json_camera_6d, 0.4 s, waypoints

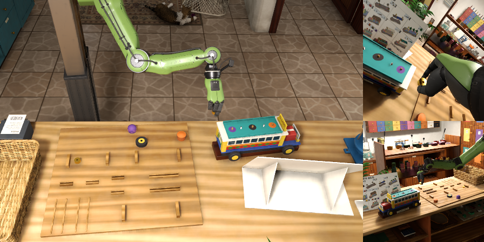R 137 -41 1382, -5 71 70, 12 70 -70, 10, tips 15 30 124, 15 64 126, 6 45 62, -10 43 56. Base. Camera 1172, 4 -70 -72
{"arm": {"position": [0.137, -0.041, 1.382], "rotation": [0.991, -0.054, 0.120, 0.123, 0.703, -0.701], "gripper": 0.010, "thumb": [0.015, 0.030, 0.124], "index": [0.015, 0.064, 0.126], "middle": [0.006, 0.045, 0.062], "ring": [-0.010, 0.043, 0.056]}, "base": [0.000, 0.000, 0.000]}

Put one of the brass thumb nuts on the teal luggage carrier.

{"arm": {"position": [0.141, -0.040, 1.383], "rotation": [0.991, -0.051, 0.124, 0.124, 0.704, -0.699], "gripper": 0.000, "thumb": [0.016, 0.041, 0.121], "index": [0.017, 0.053, 0.122], "middle": [0.006, 0.045, 0.062], "ring": [-0.010, 0.043, 0.055]}, "base": [0.100, -0.003, -0.057]}
